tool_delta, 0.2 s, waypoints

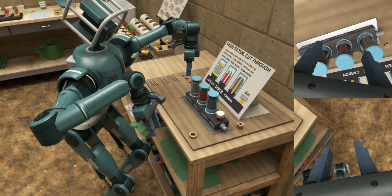R 6 596 689, 33 94 -12, -35 0 -94, 39. L 188 571 1099, 0 100 0, 22 0 98, 68. Base. Camera 834, -2 55 83, 100 4 0

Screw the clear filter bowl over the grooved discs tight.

R500500500 L555484490500501500500 B500500500
